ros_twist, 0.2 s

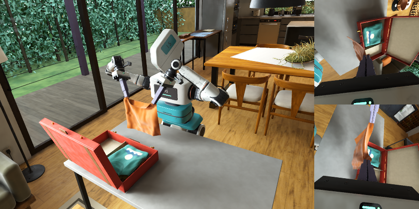R 424 -114 1117, 35 54 -76, 90 3 43, 2. L 417 106 1118, 41 -39 -82, 90 3 43, 2. Base. Camera 1317 820 1672, -71 -55 -45, -58 81 -7

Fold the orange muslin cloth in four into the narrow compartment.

right_twist: {linear: {x: 0.029, y: 0.018, z: -0.007}, angular: {x: 0.03, y: -0.42, z: 0.00}}
right_gripper: {position: 0.003}
left_twist: {linear: {x: 0.027, y: 0.025, z: -0.011}, angular: {x: 0.04, y: -0.42, z: -0.01}}
left_gripper: {position: 0.003}
cmd_vel: {linear: {x: 0.000, y: 0.000}, angular: {z: 0.00}}
